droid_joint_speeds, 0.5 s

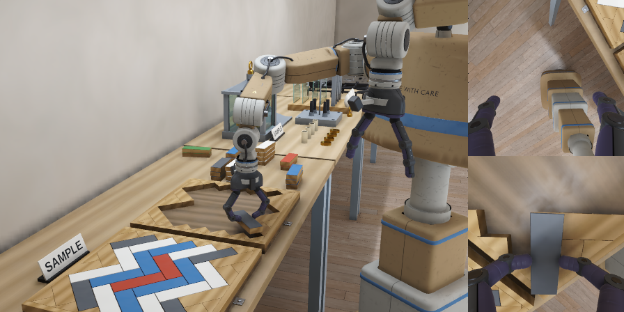R joints 86 19 -111 64 -68 6 -33, 465 -246 55, 0 0 -100, -98 18 0, 32, tips 0 -26 131, 0 23 131. L joints 131 7 -124 78 -72 45 -115, 442 168 330, 0 0 -100, 0 -100 0, 126, tips 0 75 146, 0 -74 147. Torso joints 571. Base. Camera 1218 794 638, -54 -79 -30, -82 57 -1

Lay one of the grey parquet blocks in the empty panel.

[-0.01, -0.02, -0.01, -0.03, 0.00, 0.01, -0.01, 0.86, 0.000, 0.000, 0.000, 0.000, 0.000, 0.000, 0.00, 0.00, 0.00, 0.00, 0.00, 0.00, 0.00, 0.00, 0.000, 0.000, 0.000, 0.000, 0.000, 0.000, 0.000, 0.000, 0.000, 0.000]
